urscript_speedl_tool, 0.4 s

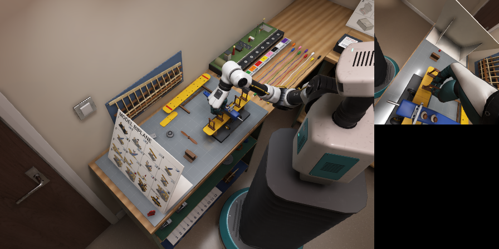R 119 1041 786, 14 99 8, -75 16 -64, 0, tips 15 37 124, 24 51 125, 6 54 125, -10 43 56, -22 42 51. Base. Camera 2071, -3 82 57, 100 4 0

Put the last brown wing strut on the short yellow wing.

speedl(in_tool([-0.001, 0.003, 0.020, -0.02, 0.02, 0.09]), a=5)
rq_move(255)
set_thumb([0.000, 0.000, 0.000])
set_index([0.000, 0.000, 0.000])
set_middle([0.000, 0.000, 0.000])
set_ring([0.000, 0.000, 0.000])
set_little([0.000, 0.000, 0.000])
set_base([0.000, 0.000, 0.000])
